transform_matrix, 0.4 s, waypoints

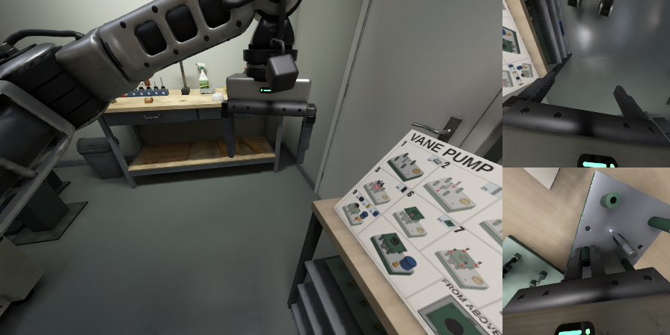R 256 -620 62, 0 0 -100, 95 -32 0, 14. L 404 39 287, 0 0 -100, 0 100 0, 110. Base. Head 10 34. Camera 129 15 442, 81 14 -56, 17 -98 0
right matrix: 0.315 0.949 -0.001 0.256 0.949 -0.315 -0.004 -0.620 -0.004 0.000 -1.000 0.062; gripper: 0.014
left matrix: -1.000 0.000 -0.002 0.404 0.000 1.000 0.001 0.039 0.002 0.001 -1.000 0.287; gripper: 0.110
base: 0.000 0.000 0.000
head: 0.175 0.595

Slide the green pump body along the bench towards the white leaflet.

right matrix: 0.308 0.951 -0.001 0.256 0.951 -0.308 -0.002 -0.619 -0.002 0.000 -1.000 0.062; gripper: 0.028
left matrix: -1.000 0.000 0.000 0.402 0.000 1.000 0.000 0.039 0.000 0.000 -1.000 0.288
